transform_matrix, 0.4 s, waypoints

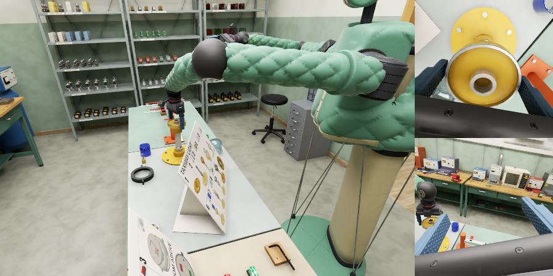R 721 -414 1330, 81 58 -7, 56 -74 37, 110. L 851 6 977, 0 0 -100, 72 -69 0, 106. Base. Camera 478 1086 1474, 17 -87 -46, -98 -18 -2
right matrix: -0.164 0.564 0.809 0.721 0.341 -0.737 0.583 -0.414 0.925 0.372 -0.071 1.330; gripper: 0.110
left matrix: 0.693 0.721 0.000 0.851 0.721 -0.693 0.003 0.006 0.002 -0.002 -1.000 0.977; gripper: 0.106
base: 0.000 0.000 0.000

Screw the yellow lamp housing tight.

right matrix: -0.165 0.562 0.810 0.722 0.342 -0.738 0.582 -0.414 0.925 0.374 -0.070 1.330
left matrix: -0.104 0.995 -0.004 0.851 0.995 0.104 0.003 0.006 0.004 -0.003 -1.000 0.977
